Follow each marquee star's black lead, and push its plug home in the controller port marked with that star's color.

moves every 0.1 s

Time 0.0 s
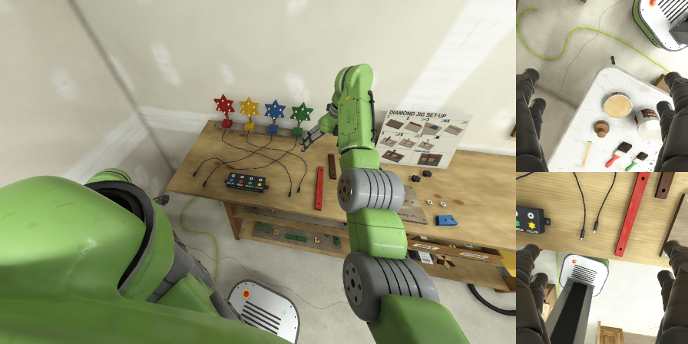C551 R560619373496600505600505498126t518426647i518574647m482574647r482426647e556581297 L406656311502600504535503407126t518574647i518426647m482426647r482574647e457622259

R501499498 L500499499
R501496498 L501496499
R501490498e500491501 L501490499e500491500
R500483498e500484501 L501483498e500484500
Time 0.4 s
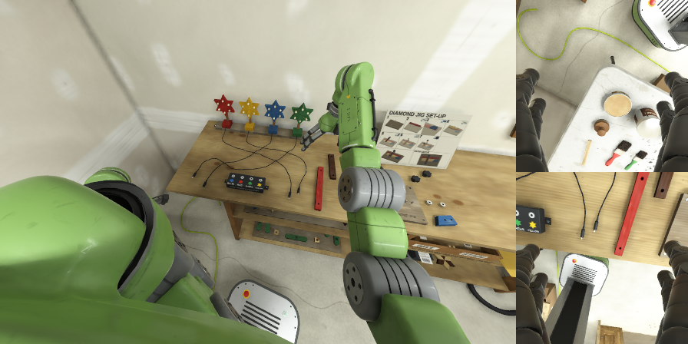C551 R560618373496600505600504498126t518426647i518574647m482574647r482426647e556580297 L406655311502600504536503407126t518574647i518426647m482426647r482574647e457621259

R500480498e500481501 L500481498e500482500
R500485498e500485501 L500485498e500486500
Re501493501 Le500493500
hold
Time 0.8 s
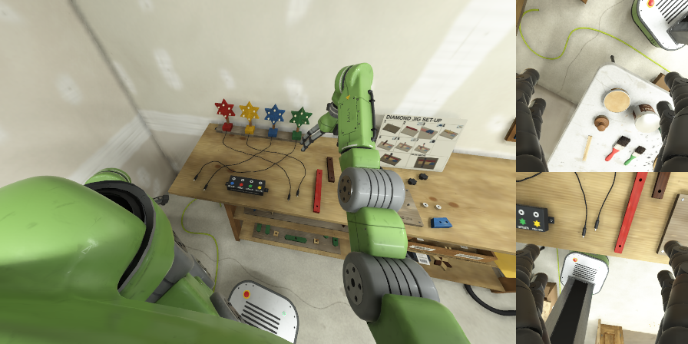C551 R560619373496600505600504498126t518426647i518574647m482574647r482426647e556580297 L406655311502600504536503407126t518574647i518426647m482426647r482574647e457621259

hold
hold
hold
B500501501
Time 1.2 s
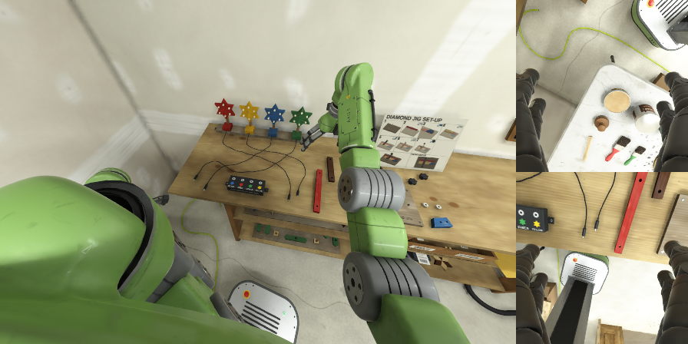C551 R560619373496600505600504498126t518426647i518574647m482574647r482426647e556580297 L406655311502600504535503407126t518574647i518426647m482426647r482574647e457621259

B503508506
L500499499 B508519514
B512532524
B516543531
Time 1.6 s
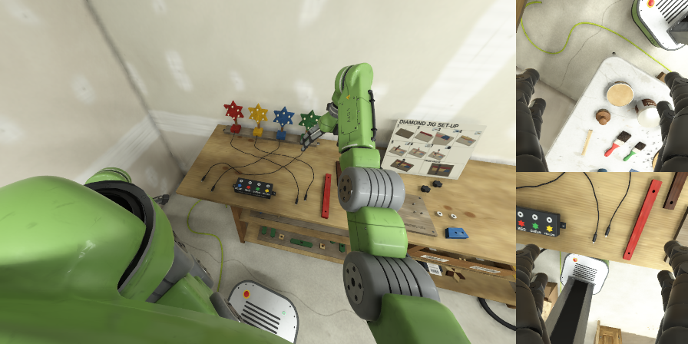C551 R559618374495600505600505498126t518426647i518574647m482574647r482426647e553580300 L405654312501600504536504407126t518574647i518426647m482426647r482574647e454621262

B518550537
B519552539
B518550537
B516545533
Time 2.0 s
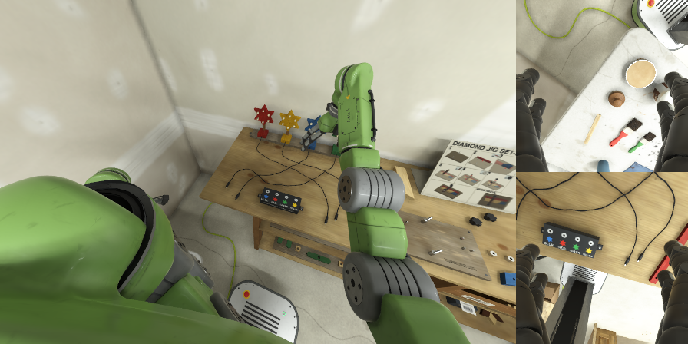C552 R561619372496600504600504498126t518426647i518574647m482574647r482426647e560580292 L407656310503600503535502407126t518574647i518426647m482426647r482574647e461621256

B513535526
B509523518
B504510508
hold
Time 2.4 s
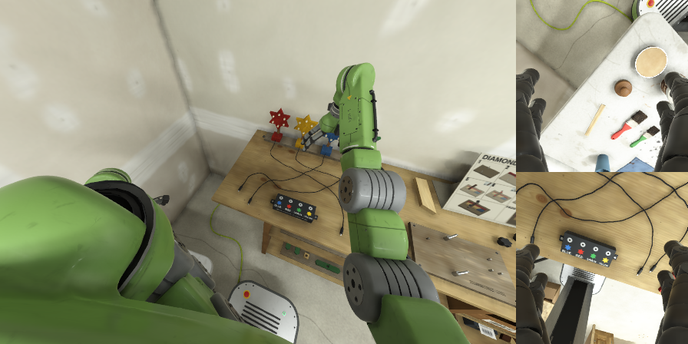C552 R561619372496600504600504498126t518426647i518574647m482574647r482426647e558580295 L408655310503600504535503407126t518574647i518426647m482426647r482574647e460620257

hold
hold
hold
hold
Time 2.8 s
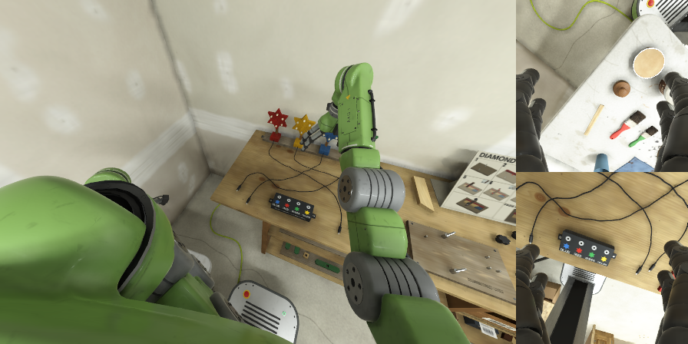C551 R560619373495600505600505498126t518426647i518574647m482574647r482426647e555580298 L406655311502600504536503407126t518574647i518426647m482426647r482574647e456621260

hold
hold
hold
hold
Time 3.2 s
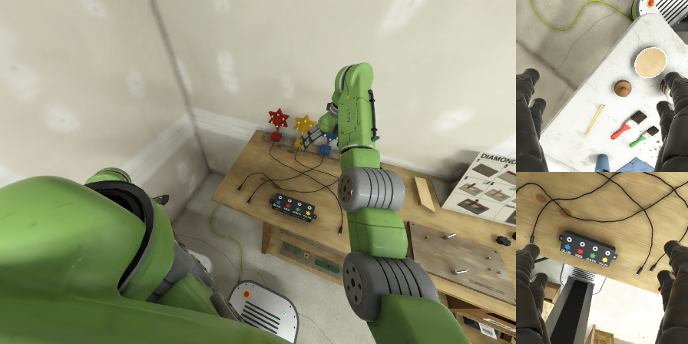C551 R560619373496600505600504498126t518426647i518574647m482574647r482426647e556580297 L406655311502600504535503407126t518574647i518426647m482426647r482574647e457621259

hold
hold
hold
R499499499
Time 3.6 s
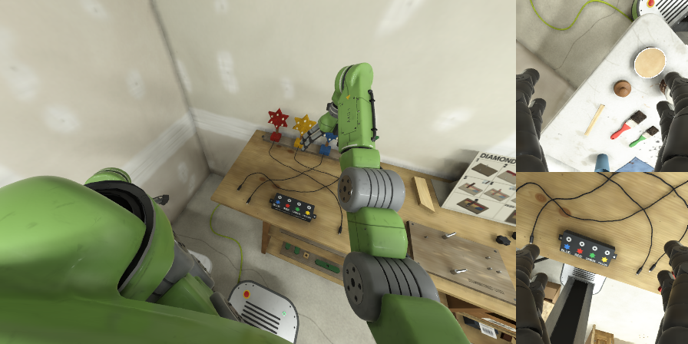C551 R560619373496600505600504498126t518426647i518574647m482574647r482426647e556580297 L406655311502600504536503407126t518574647i518426647m482426647r482574647e457621259

hold
hold
hold
hold
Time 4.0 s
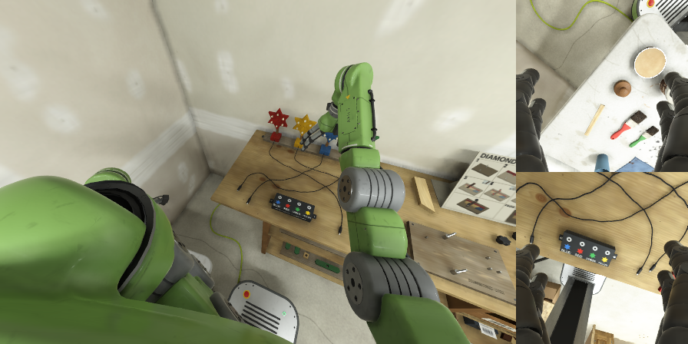C551 R560619373496600505600504498126t518426647i518574647m482574647r482426647e556580297 L406655311502600504535503407126t518574647i518426647m482426647r482574647e457621259

hold
hold
hold
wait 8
R504505493501501499500t500505500i500495500m500495500r500505500 L507502503501503501500t500495500i500505500m500505500r500495500
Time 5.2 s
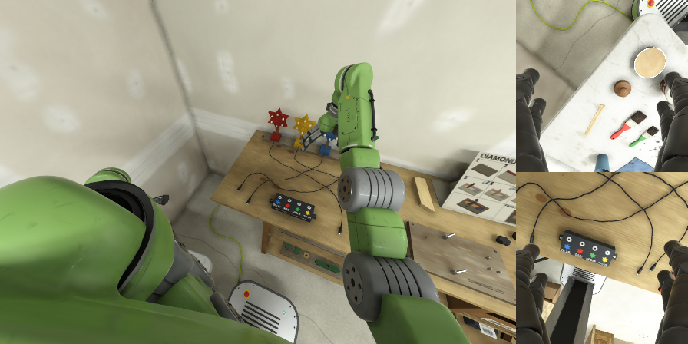C551 R560619373496600505600504498126t518426647i518574647m482574647r482426647e556580297 L406655311502600504535503407126t518574647i518426647m482426647r482574647e457621259

R507510487502503499500t500511500i500490500m500490500r500510500e501513485 L514505508503506502500t500489500i500511500m500511500r500489500
R510516482503504498500t500512500i500489500m500489500r500511500e501506490 L520507512504508503500t500488500i500512500m500512500r500488500e507513492
R511519479504504497500t500510500i500489500m500489500r500511500 L524509515505509504500t500490500i500511500m500511500r500489500
R513523475506505497500t500507500i500489500m500489500r500511500 L528511519506511505500t500493500i500511500m500511500r500489500
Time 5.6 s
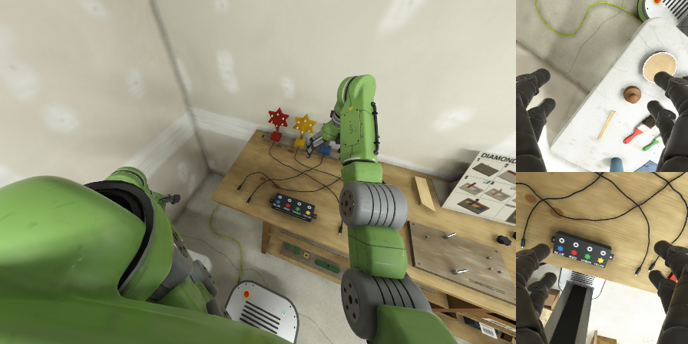C551 R564624367499600509600502493107t518439647i518562647m482562647r482438647e556586288 L413658316498600508525509404107t518561647i518439647m482439647r482561647e459626256

R515527472506507497500t500505500i500489500m500489500r500511500 L532513522507513505500t500495500i500511500m500511500r500489500
R517529471506507496500t500505500i500489500m500489500r500511500 L535514524508515505500t500495500i500511500m500511500r500489500
R518532469505507495500t500506500i500489500m500489500r500511500 L536515525508516505500t500494499i500511499m500511499r500489499
R517532468505508495500t500507500i500489496m500489496r500511496e499536461 L536515526508516505500t500493500i500511495m500511495r500489495e500510494
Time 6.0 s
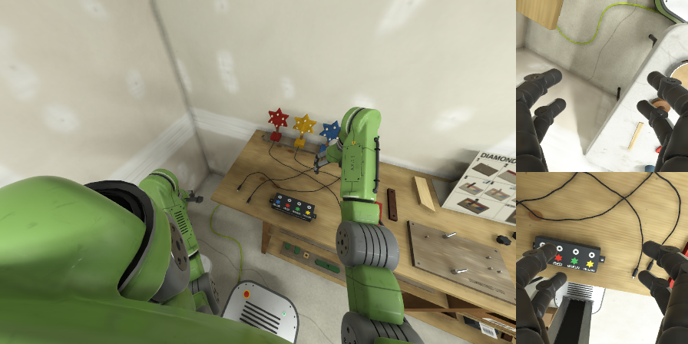C551 R571636356506598519599497483087t518446647i518549647m482549647r482451647e556604274 L427664327493598519503520402087t518554647i518451647m482451647r482549647e460635251

R517532468506508496500t500508499i500489491m500489491r500511491 L536515526508515505500t500492500i500512490m500512490r500488490
R500498500500500500500t500508499i500488486m500488486r500512486 L501500500500500500500t500491499i500513485m500513485r500487485
Rt500509496i500489487m500489487r500511487 Lt500491495i500511488m500511488r500489488
Rt500509493i500489492m500489492r500511492 Lt500491492i500511493m500511493r500489493
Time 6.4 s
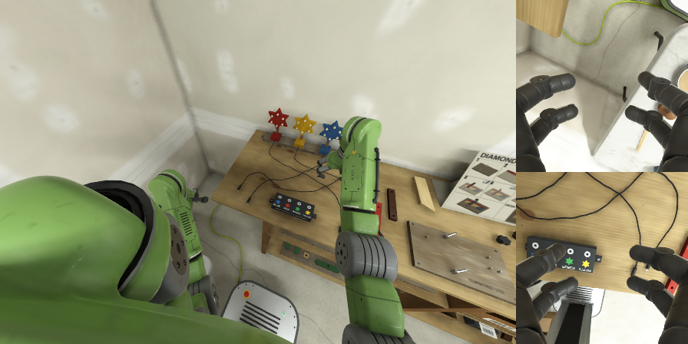C551 R572639354507598519598497481061t518456646i518533634m482533634r482467634e556607271 L429665329492598520501520402059t518543645i518468633m482468633r482532633e460636251

Rt500509489i500490496m500490496r500510496 Lt500491489i500510498m500510498r500490498
Rt500512487i500491499m500491499r500509499 Lt500488488i500506499m500506499r500494499
Rt500510491 L500499498500500500500t500490492i500505500m500505500r500495500
Rt500508495 Lt500492496i500503500m500503500r500497500
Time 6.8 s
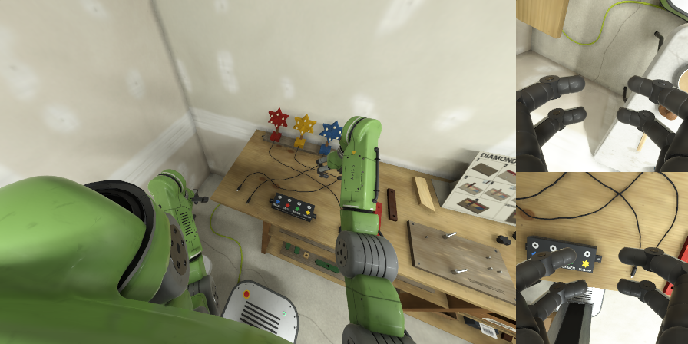C551 R572639354507598519598497481037t518470632i518523631m482523631r482477631e556606271 L429665329492598520501520402037t518530632i518476631m482476631r482524631e460636251

Rt500506499 Lt500494499
Rt500505500i500499500m500499500 Lt500495500
Rt500504500 Lt500496500
Rt500505499i500497499m500497499r500503499 Lt500496499i500503499m500503499r500497499
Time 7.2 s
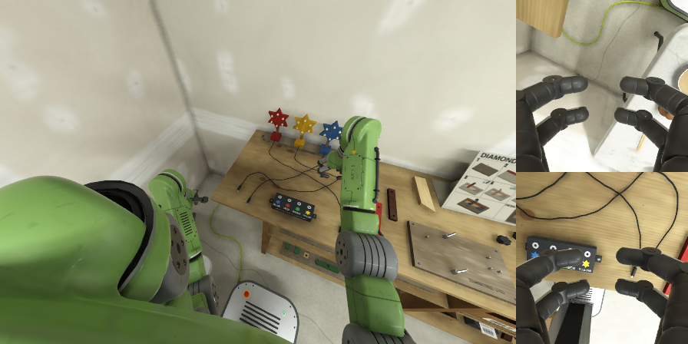C551 R572639354507598519598497482030t518476631i518521631m482521631r482479631e556606271 L429665329492598520501520402029t518524631i518479631m482479631r482521631e460636251

hold
Ri500497499m500497499r500503499 Li500503499m500503499r500497499
Rr500502499 Lt500498499i500502499m500502499r500498499
R499496502500499500500t500501500 L499498497500499500500
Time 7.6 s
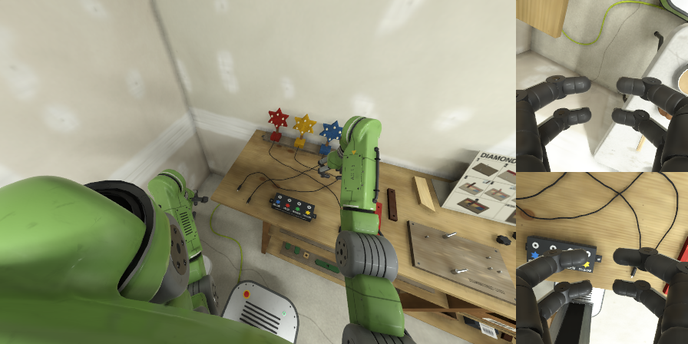C551 R572638354507598519598497482022t518480630i518518630m482518630r482482630e556606271 L429665329492598520501520402022t518520630i518482630m482482630r482518630e460636251

R495489508499498501500t500501500 L491495491498496498500t500498500
R494487510499498502500 L488495489497495498500
L489496489
R495488508499498502500
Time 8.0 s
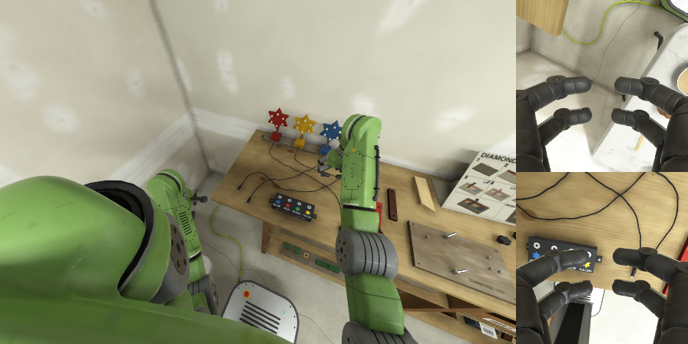C551 R571638355507598519598497482021t518481630i518518630m482518630r482482629e556605272 L428664328492598520502520402020t518519630i518482629m482482629r482518629e460636251

R500499499500500500500t500498501i500503501m500503501r500497502 L500499499500500500500t500502500i500497501m500497501r500503501
hold
Rr500497501 Lt500502501
hold
hold
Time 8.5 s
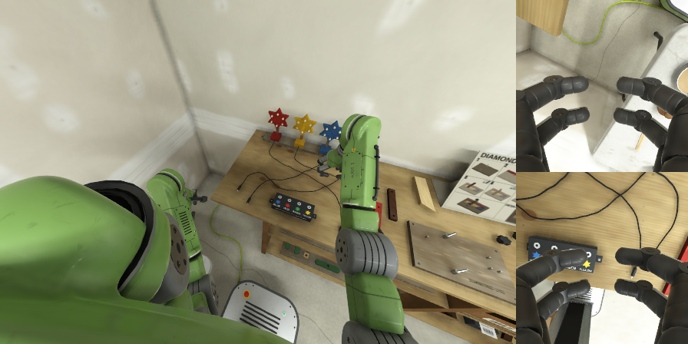C551 R571638355507598519598497482026t518479631i518521631m482521631r482479631e556605272 L428664328492598520502520402025t518521631i518479630m482479630r482520630e460636251

L498501505501501501500
L495502513501503501500
L495504521501505502500
R500500499 L497506526502507502500
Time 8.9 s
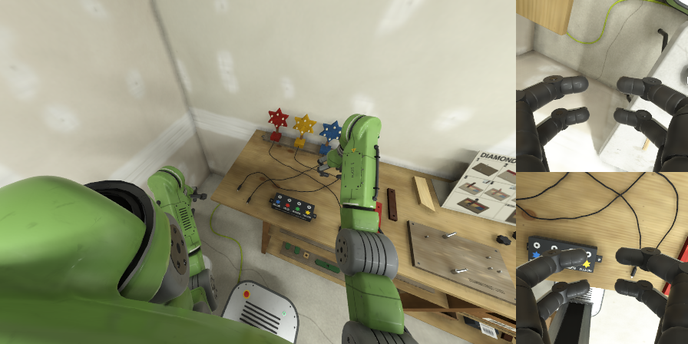C551 R571638355507598519598497482026t518479631i518521631m482521631r482479631e556605272 L426665334491597521498521402025t518521631i518479630m482479630r482521630e458637256

L503509531503510504500
L511510534504512505500
L521511534505515506500
L528512530506516506500
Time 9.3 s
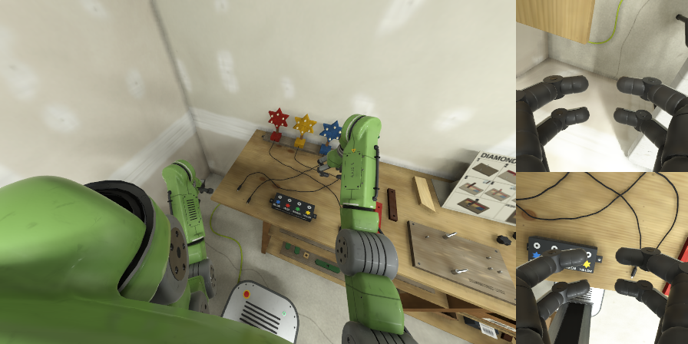C551 R571638355507598519598497482026t518479631i518521631m482521631r482479631e556605272 L431670348489596527480524405025t518521631i518479630m482479630r482521630e456640262

L534513526506517506500
L537513523506517506500
L537512519506517506500
L536511516506517506500
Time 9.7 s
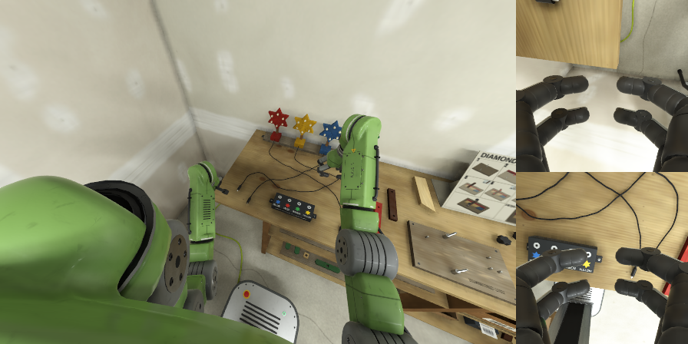C551 R571638355507598519598497482026t518479631i518521631m482521631r482479631e556605272 L443675358487593535458527414025t518521631i518479630m482479630r482521630e457642263

L535511512505517506500
L533510508505517506500
L531509504506517506500
L529508501506517506500
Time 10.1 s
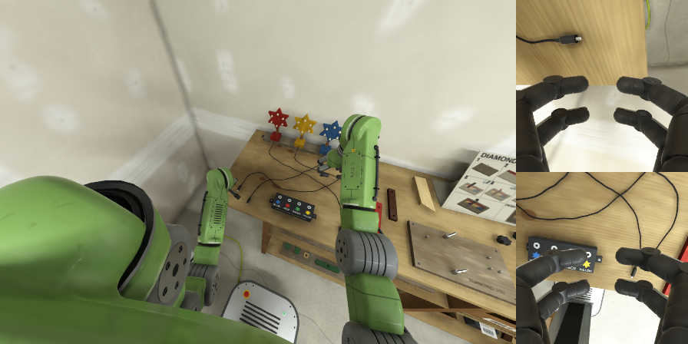C551 R571638355507598519598497482026t518479631i518521631m482521631r482479631e556605272 L457679364489589544436528428025t518521631i518479630m482479630r482521630e457644261

L527508498505516505500
L524506496504514505500
L519505495504512504500
L515504495503511503500
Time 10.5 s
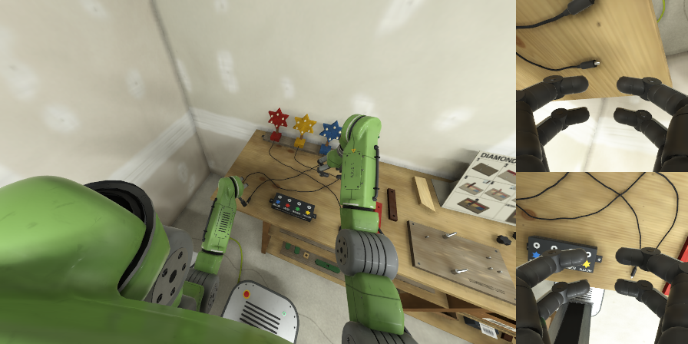C551 R571638355507598519598497482026t518479631i518521631m482521631r482479631e556605272 L469683364492584553419525448025t518521631i518479630m482479630r482521630e456645257

L511503495502509503500
L508502495502506502500
L505501497
L502500498501501500500
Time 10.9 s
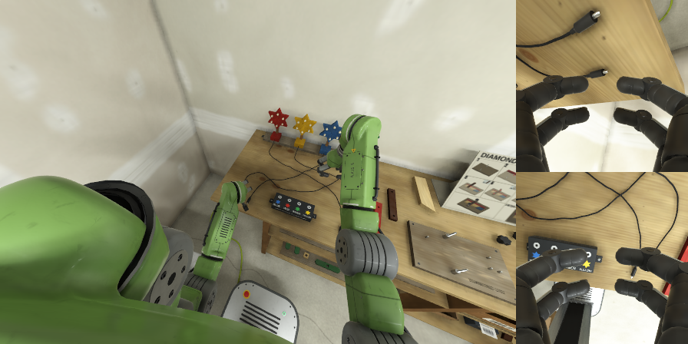C551 R571638355507598519598497482026t518479631i518521631m482521631r482479631e556605272 L473684362495583556413524456025t518521631i518479630m482479630r482521630e456645254

hold
hold
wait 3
L499498499
hold
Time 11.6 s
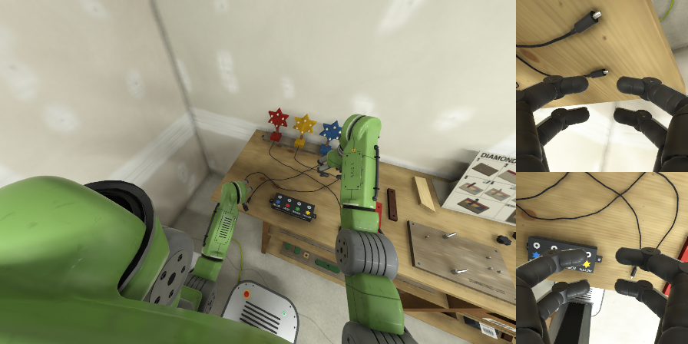C551 R571638355507598519598497482026t518479631i518521631m482521631r482479631e556605272 L473684362495583556413524457025t518521631i518479630m482479630r482521630e455645254

L500499499
hold
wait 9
Re501507504 Le500499501
Re501512506 Le500498501
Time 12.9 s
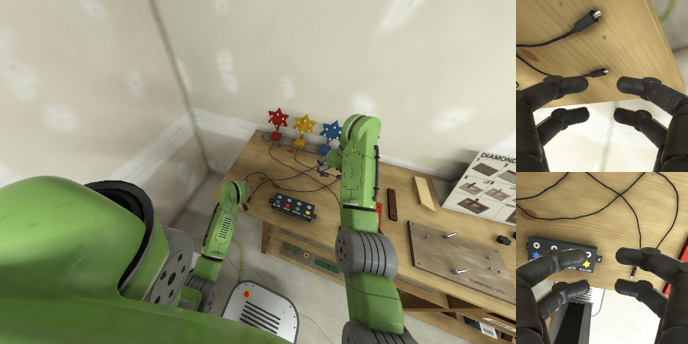C551 R571638355507598519598497482026t518479631i518521631m482521631r482479631e556607273 L473684362495583556413524457025t518521631i518479630m482479630r482521630e455645254

Re501513506 Le500498501
hold
hold
hold
hold
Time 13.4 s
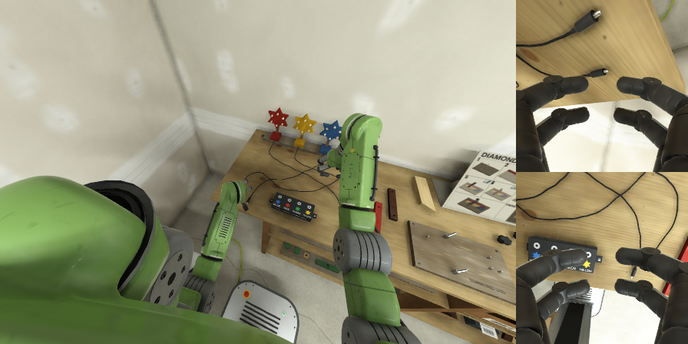C551 R571637355507598519598497482026t518479631i518521631m482521631r482479631e556609274 L473683362495583556413524457025t518521631i518479630m482479630r482521630e455644254

L500499498500501500500
L500499499500502501500
L500499499500504503500
L500500499499507505500
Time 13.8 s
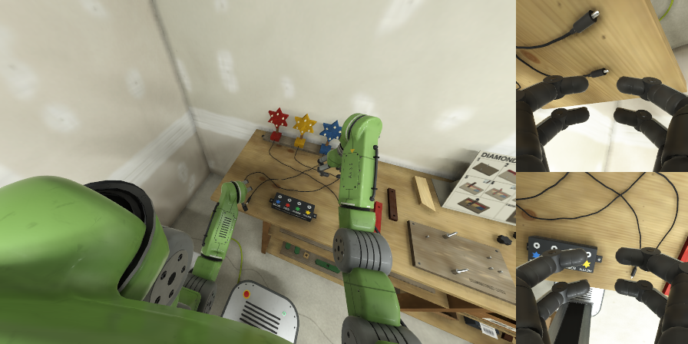C551 R571637355507598519598497482026t518479631i518521631m482521631r482479631e556609274 L473683362495583556411522459025t518521631i518479630m482479630r482521630e455644254

L500500499499510507500
L500499499499513509500
L500499499499515510500
L500499499499517512500
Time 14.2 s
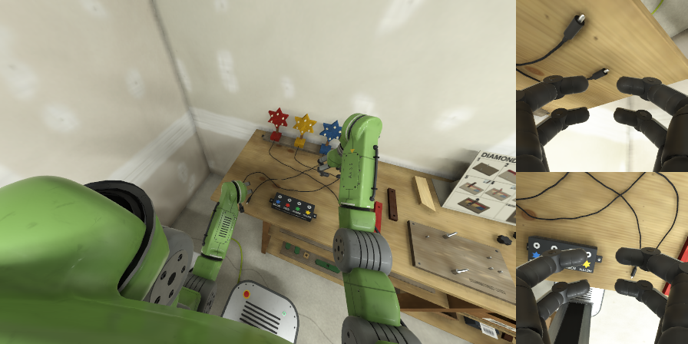C551 R571637355507598519598497482026t518479631i518521631m482521631r482479631e556609274 L473683362495583555403510476025t518521631i518479630m482479630r482521630e455643254

L500499499499520513500
L500499499499522515500
L500500499499524516500
L500500499499526518500
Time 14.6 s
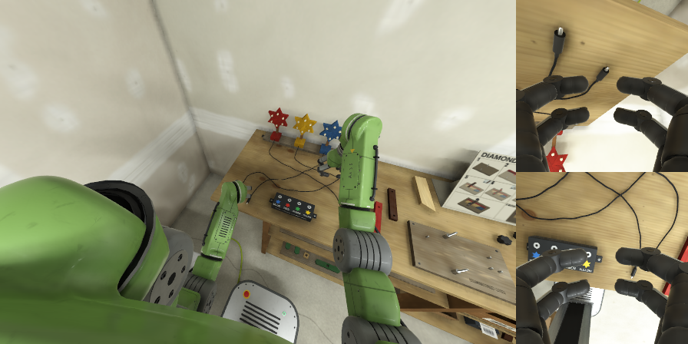C551 R571637355507598519598497482026t518479631i518521631m482521631r482479631e556609274 L473683362495583556401489508025t518521631i518479630m482479630r482521630e455643254

L500499499499528519500
L500499499498530520500
L500499499498531521500
L500499499498532522500
